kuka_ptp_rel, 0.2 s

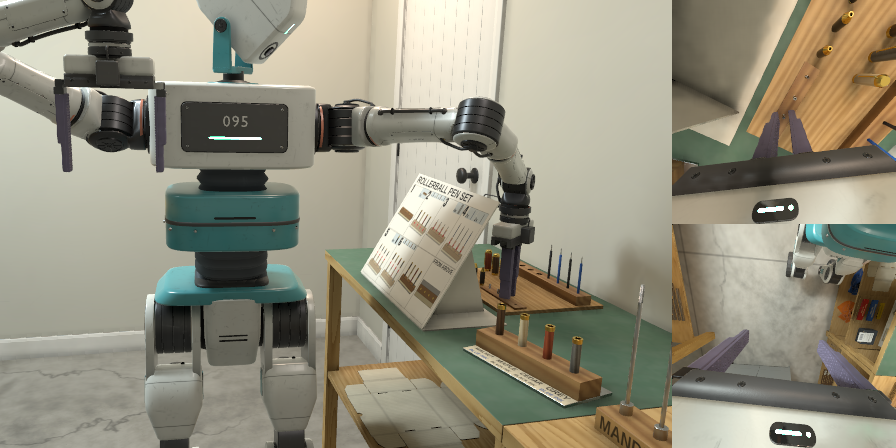R joints 125 49 -90 113 -57 105 -111, 350 -200 351, 0 0 -100, 0 100 0, 128. L joints 98 35 111 106 -89 -64 -99, 97 623 29, 0 0 -100, -66 75 0, 18. Torso joints 390. Base. Camera 1437 -66 486, -96 20 -21, 20 98 3

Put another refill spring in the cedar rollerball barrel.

L: GRIP(0.1)
